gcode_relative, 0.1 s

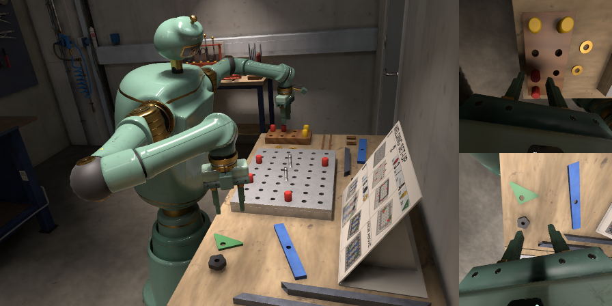R 360 -364 169, 1 0 -100, 93 36 1, 50. L 377 478 95, 0 0 -100, -25 -97 0, 44. Base. Camera 625 -1079 674, -30 86 -42, 95 28 -10

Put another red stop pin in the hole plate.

T2 G91 G1 X-4.3 Y0.0 Z-2.7
